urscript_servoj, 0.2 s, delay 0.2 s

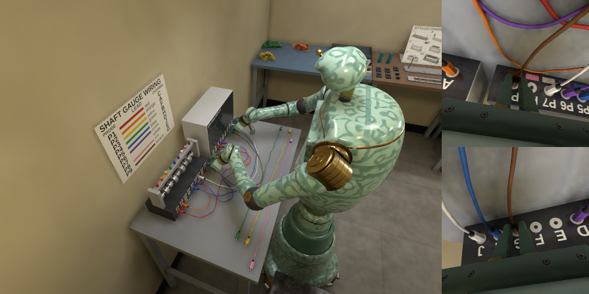R joints 32 37 -43 87 37 -62 56, 578 -284 43, 66 1 -75, 0 100 1, 13. L joints 42 8 -60 76 26 -81 83, 573 43 45, 65 1 -76, -1 100 0, 13. Torso joints 424. Base. Camera 120 799 1014, 32 -65 -68, -92 -40 -5
servoj([0.5499, 0.6479, -0.7424, 1.5253, 0.6519, -1.0784, 0.9833]) # right
rq_move(226) # right
servoj([0.7374, 0.1411, -1.0429, 1.3265, 0.4518, -1.4209, 1.4436]) # left
rq_move(226) # left
set_torso([0.424])
set_base([0.000, 0.000, 0.0000])

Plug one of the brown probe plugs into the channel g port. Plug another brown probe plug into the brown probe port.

servoj([0.5500, 0.6493, -0.7439, 1.5254, 0.6569, -1.0773, 0.9782]) # right
rq_move(191) # right
servoj([0.7321, 0.1413, -1.0429, 1.3350, 0.4509, -1.4299, 1.4489]) # left
rq_move(202) # left
set_base([0.000, 0.000, -0.0002])
